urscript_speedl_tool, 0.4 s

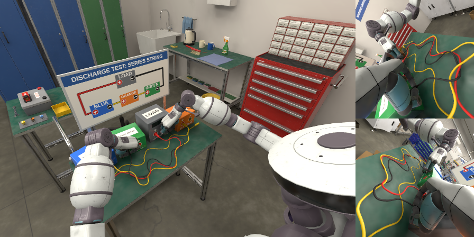R -58 726 811, -20 95 24, -77 0 -63, 0, tips 26 46 133, 29 69 136, 9 56 78. L -256 726 638, -21 93 30, -83 0 -56, 0, tips 28 -44 133, 28 -71 136, 9 -56 79. Base. Camera 1571, 1 61 79, 100 -1 0

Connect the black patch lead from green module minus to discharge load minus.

speedl(in_tool([0.000, 0.000, 0.000, 0.00, 0.00, 0.00]), a=5) # right
rq_move(255) # right
set_thumb([0.000, 0.000, 0.000]) # right
set_index([0.000, 0.000, 0.000]) # right
set_middle([0.000, 0.000, 0.000]) # right
speedl(in_tool([0.000, 0.000, 0.000, 0.00, 0.00, 0.00]), a=5) # left
rq_move(247) # left
set_thumb([0.000, 0.015, 0.002]) # left
set_index([0.002, -0.018, 0.002]) # left
set_middle([0.000, 0.000, 0.000]) # left
set_base([0.000, 0.000, 0.000])
